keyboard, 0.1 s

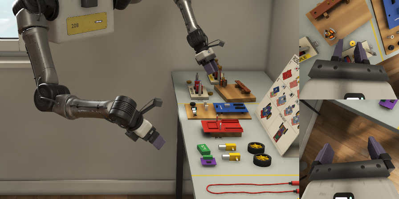R 4 651 1384, 51 74 44, 61 5 -79, 94. L 306 619 2080, 46 84 -31, -55 0 -83, 32. Base. Camera 1557, 0 35 94, 100 0 0

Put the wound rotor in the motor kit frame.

L> d5 r1 w3 q4
